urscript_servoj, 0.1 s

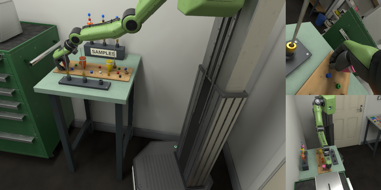R joints 33 12 43 -39 -3, 643 -318 17, -1 -21 -98, 100 -6 0, 8, tips 15 35 125, 24 58 126, 6 58 125, -10 40 65. Torso joints 852. Base. Camera 360 676 548, -14 -80 -59, -99 13 7
servoj([0.5741, 0.2056, 0.7516, -0.6819, -0.0611])
rq_move(234)
set_thumb([0.015, 0.035, 0.125])
set_index([0.024, 0.058, 0.126])
set_middle([0.006, 0.058, 0.125])
set_ring([-0.010, 0.040, 0.065])
set_torso([0.852])
set_base([0.000, 0.000, 0.0000])

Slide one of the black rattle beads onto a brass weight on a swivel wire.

servoj([0.5745, 0.2054, 0.7473, -0.6821, -0.0619])
rq_move(255)
set_thumb([0.015, 0.041, 0.123])
set_index([0.023, 0.054, 0.125])
set_middle([0.006, 0.056, 0.124])
set_ring([-0.010, 0.040, 0.063])
set_base([0.000, 0.000, -0.0002])
